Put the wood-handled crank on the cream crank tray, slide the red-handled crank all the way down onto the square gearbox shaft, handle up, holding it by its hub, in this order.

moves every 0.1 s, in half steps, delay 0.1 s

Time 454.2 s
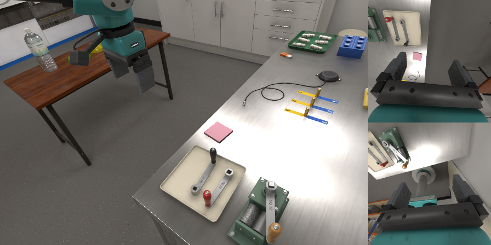C543 R556562271500600500572500431094 L462564358500600500428500570094

hold
L506504498500496500500
L516508491499492498494
L533518482497482497500
L551530472497470497493
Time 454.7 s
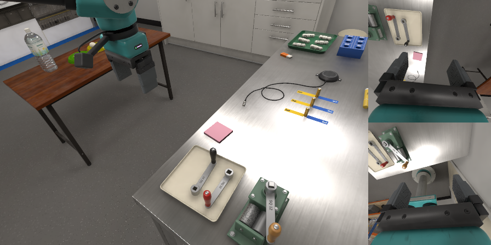C543 R556562271500600500572500431094 L464565357501600499425501566088

L569544462494460496500
L583550454493452494494
L594556449491446495500
L593556448490446496493
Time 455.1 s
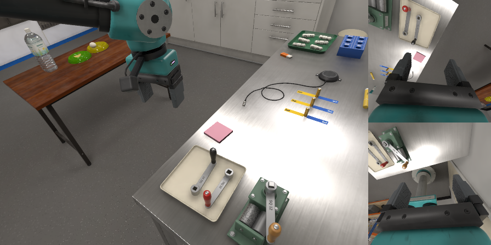C543 R556562271500600500572500431094 L480575348504600496408506539075

L594556449490446498500
L593554448490446498493
L593554448490448496500
L592554450488448497494
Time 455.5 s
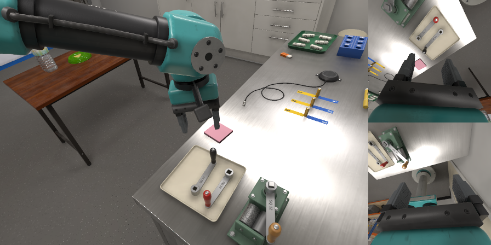C543 R556562271500600500572500431094 L501587337509599491400508498061

L594556449487446499500
L594554449487446499493
L593556448487446499500
L592558450485448500496
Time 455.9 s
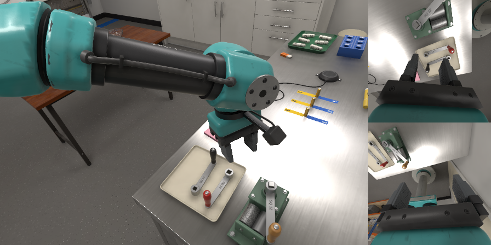C543 R556562271500600500572500431094 L521599326514598486410507458048

L582558457487454501500
L566558466489464500500
L544548475493476499500
L521536489496488500500
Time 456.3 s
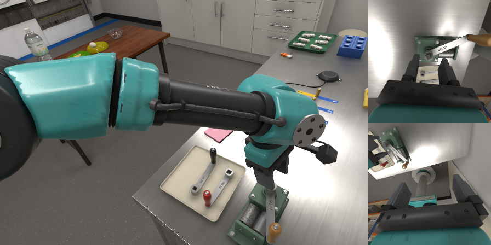C543 R556562271500600500572500431094 L537612317518597482427501432044

L507520497
hold
hold
L500502500
L500506500
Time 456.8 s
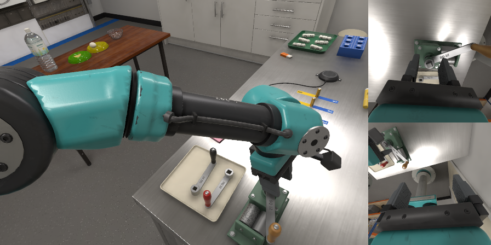C543 R556562271500600500572500431094 L539616316518597481429500429044

L497514499
L496522500
L497526499
L500522500
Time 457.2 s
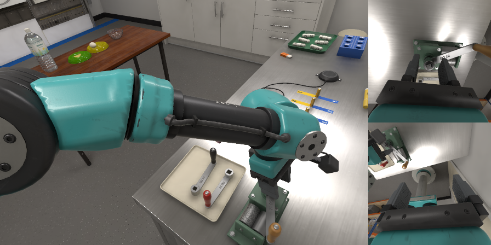C543 R556562271500600500572500431094 L538618316518597481429500430044

L500516500
hold
L500502500
L500500500500498500460
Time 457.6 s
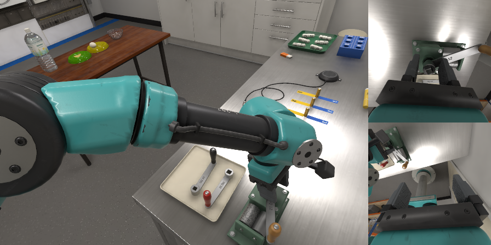C543 R556562271500600500572500431094 L538622316518597481429500430044

L500500500500498500460
L500500500502500499461
hold
hold
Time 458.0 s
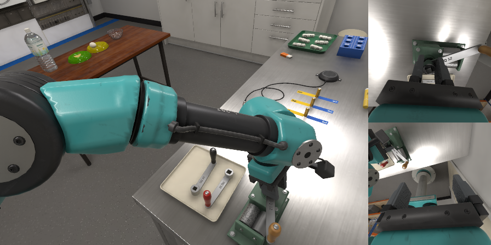C543 R556562271500600500572500431094 L538622316518597482430500429026

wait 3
L500488500
L500474500
L500454500
L498444501
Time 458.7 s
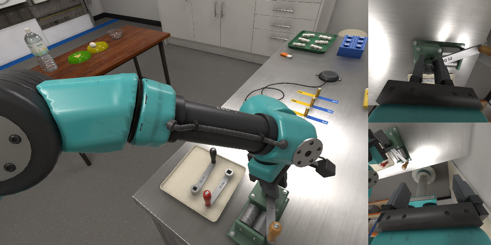C543 R556562271500600500572500431094 L538620316519597482430501429025

L489446511498502501500
L476454525
L453474548498506501500
L434494565498508501500
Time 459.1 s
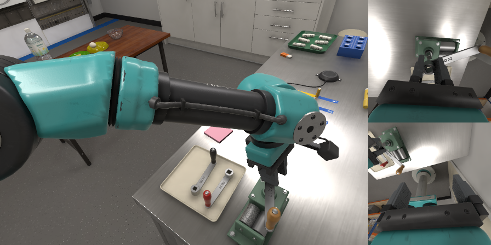C543 R556562271500600500572500431094 L537610317518597482429501430025

L419504580498510501500
L416506583500510500500
L412506585498510501500
L410508586499510503500
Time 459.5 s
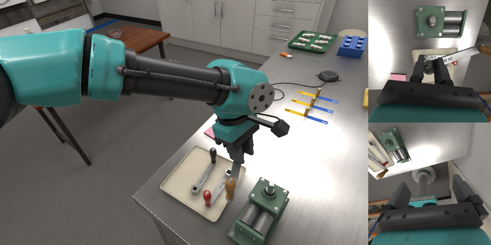C543 R556562271500600500572500431094 L520609334517596480424500435025

L411512588499510503500
L418524583498510501500
L433554567500508500500
L452584546500506500500
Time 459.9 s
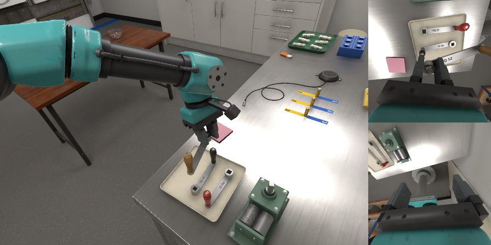C543 R556562271500600500572500431094 L501612353515596478419499441025

L475596524
L492588508
L500564500
L500540500
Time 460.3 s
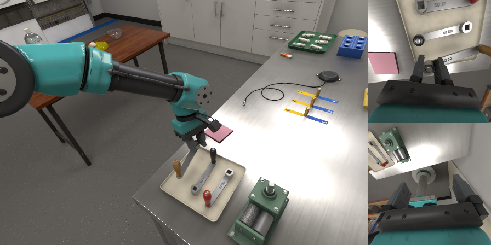C543 R556562271500600500572500431094 L494631359515596477418499443025

L500516500
hold
hold
L499508498
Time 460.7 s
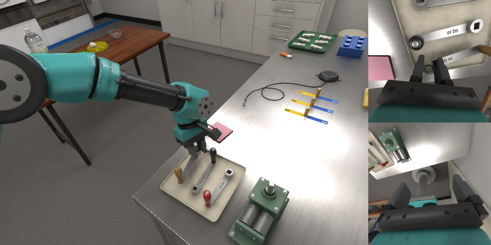C543 R556562271500600500572500431094 L494636359515596478418499443025

L499518498499500503500
L499524498
L499524498
L500522500
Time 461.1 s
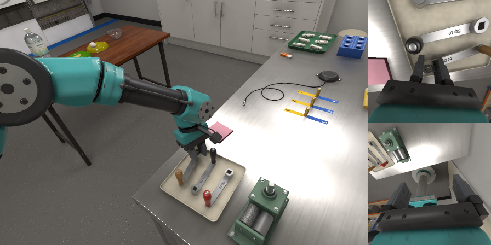C543 R556562271500600500572500431094 L494640359514596477418498443025

L500518500500500500519
hold
hold
hold
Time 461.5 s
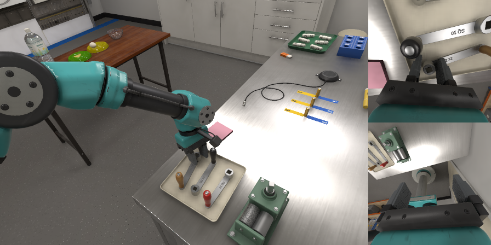C543 R556562271500600500572500431094 L494643359514596477418499443039

hold
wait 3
L500488500
L500474500
L500448500
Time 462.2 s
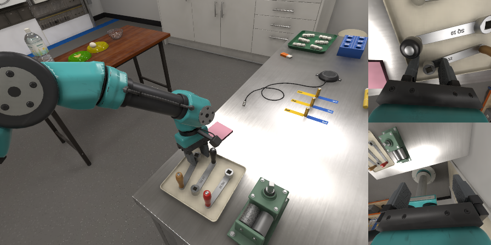C543 R556562271500600500572500431094 L494642359514596477418498443044

L503426497500498500500
L519408488502490499500
L536410476501478502500
L560436457501462502500
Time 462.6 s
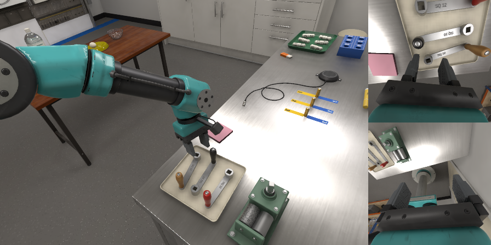C543 R556562271500600500572500431094 L495628358515597478420499441044

L577476446503448501500
L586508437502442499500
L578532443499448498500
L555556460499464498500
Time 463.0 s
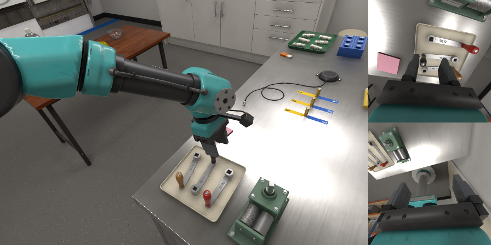C543 R556562271500600500572500431094 L511620347520597486445499417044

L527570482499482498500
L508560494
L502538499502498499500
L498518501
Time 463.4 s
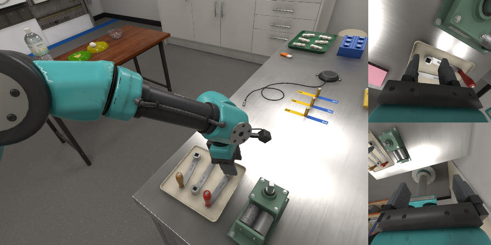C543 R556562271500600500572500431094 L519633341523597489461499408044

hold
hold
hold
L500508500
L500516500
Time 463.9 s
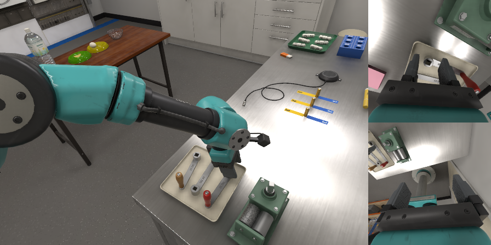C543 R556562271500600500572500431094 L518635341523597490461500408044

L500526500499500498500
L500532500
L500530500
L500520500
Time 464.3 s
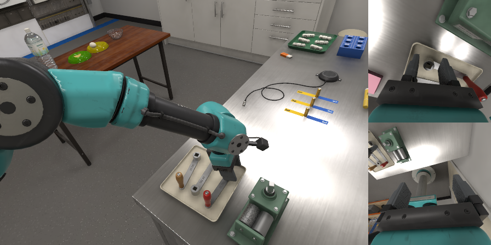C543 R556562271500600500572500431094 L518639342524597490461500408044

hold
L500502500
hold
L500502500500500500460
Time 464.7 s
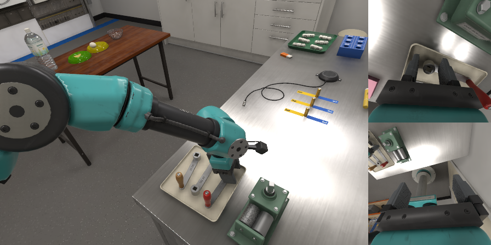C543 R556562271500600500572500431094 L518643342524597490461500408044

L500500500500500500460
L500500500500500500460
hold
hold
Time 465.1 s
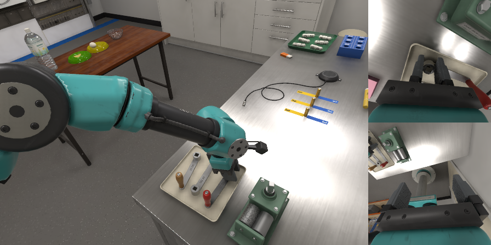C543 R556562271500600500572500431094 L518643342524597490461500408026

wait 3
L502488499
L502472499
L500446500
L500422500
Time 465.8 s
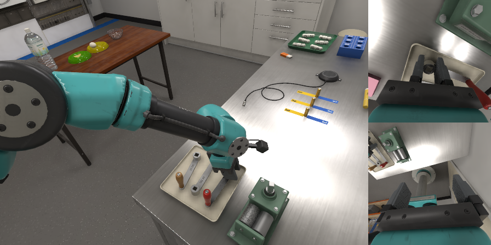C543 R556562271500600500572500431094 L519640341524597490461500408025

L503398497498506501500
L506392489498514501500
L517406473500532500500
L528432458501550502500
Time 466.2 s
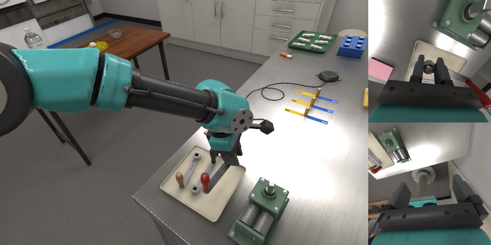C543 R556562271500600500572500431094 L519620340524596489457500410025

L534462453499560503500
L534482451498560501500
L532494452500560500500
L532498452500560500500
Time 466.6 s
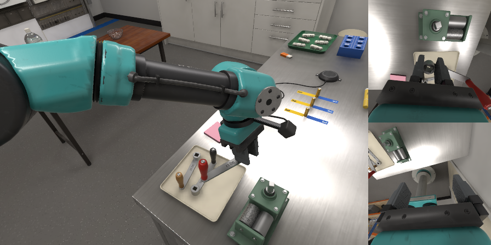C543 R556562271500600500572500431094 L525610332517597481428500431025

L534500453498560501500
L533500454498558501500
L528504458500554500500
L523508466500544500500
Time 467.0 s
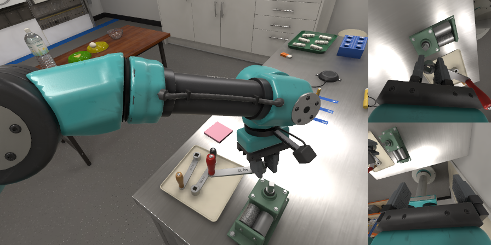C543 R556562271500600500572500431094 L533610320506596474403500475025

L517512478500530500500
L509514485500518500500
L502510495
hold
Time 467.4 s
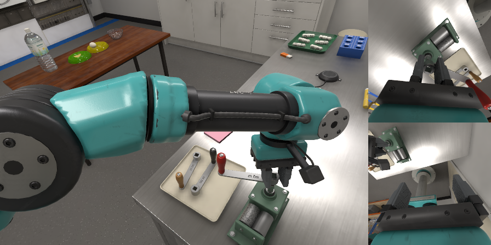C543 R556562271500600500572500431094 L537612315500596474400500500025

hold
hold
L500502500501500502500
L498506501
L498510501
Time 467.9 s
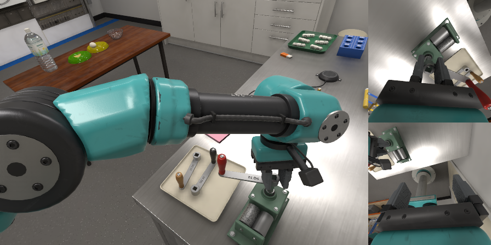C543 R556562271500600500572500431094 L537613315500596474400500500025

L499510503
L500510500
L500510500
L500510500
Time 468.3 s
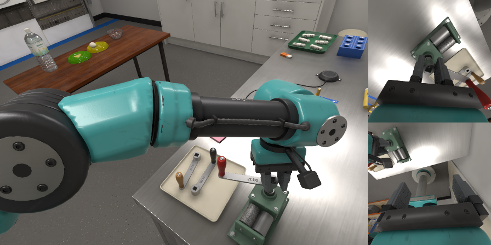C543 R556562271500600500572500431094 L536615315500596474400500501025

L500512500501500502500
L500510500
L500510500
L498510501
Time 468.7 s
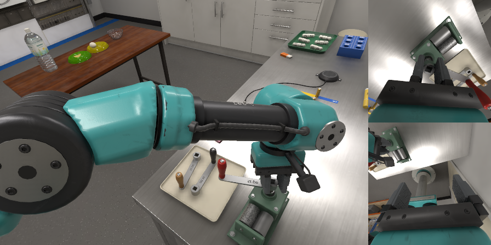C543 R556562271500600500572500431094 L537617315499597474400499501025

L498512501
L500512500
L500512500
L500510500
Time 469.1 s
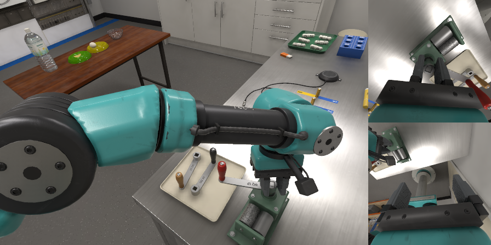C543 R556562271500600500572500431094 L537620315499597474400499501025

L498510501
L498508501
hold
hold
L500508500500500500519
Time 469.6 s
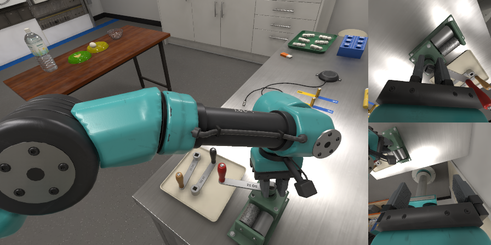C543 R556562271500600500572500431094 L537622315499597474400499501025

L500504500
L498494501
L497478499
L496448502
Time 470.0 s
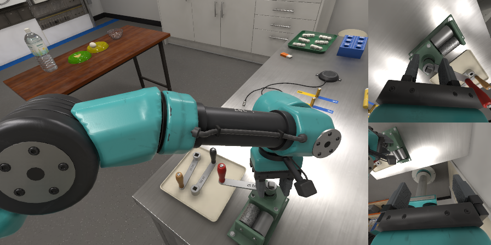C543 R556562271500600500572500431094 L536621315499597474400499500044

L491426504500500500508
L470412517
L450410530500500500506
L442422533
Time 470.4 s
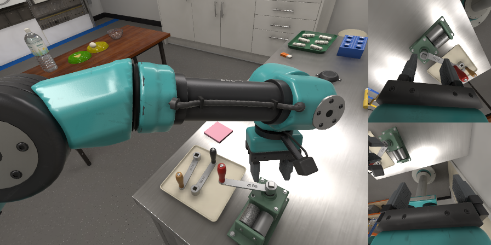C543 R556562271500600500572500431094 L532604318500597474400500500056

L449438528
L463458520
L478474514
L490490507
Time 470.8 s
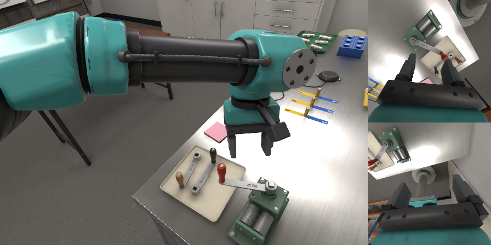C543 R556562271500600500572500431094 L522592323500597474400500500058

L495496504500500500503
L500500500
hold
hold
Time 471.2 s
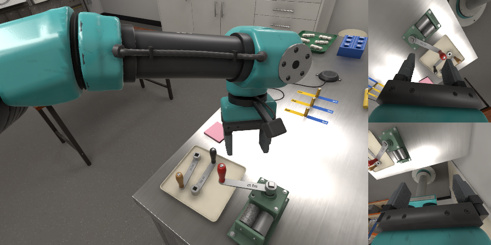C543 R556562271500600500572500431094 L521592324500597474400500501061

hold
hold
hold
hold
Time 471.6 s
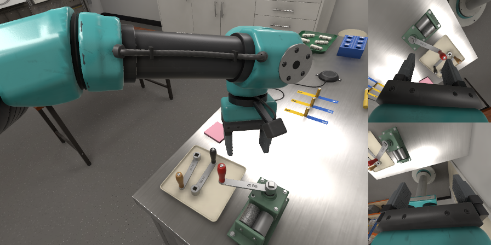C543 R556562271500600500572500431094 L521592324499597474400500501061

hold
hold
hold
hold
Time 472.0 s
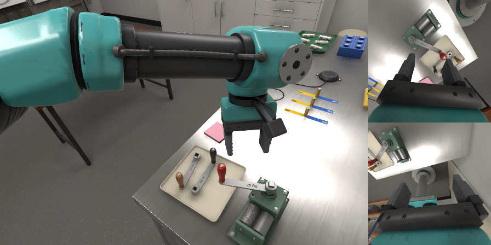C543 R556562271500600500572500431094 L521592324499597474400500501061

done
